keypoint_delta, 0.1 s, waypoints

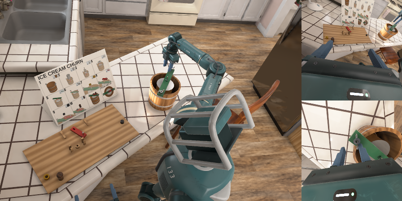R 245 951 1120, -1 100 0, 52 0 -85, 40. L -70 852 294, -27 45 85, 93 -9 35, 110. Base. Camera 1150, 11 75 65, 99 -15 0

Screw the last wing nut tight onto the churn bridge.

R494500525491500491513500509 L500500500 B500500500
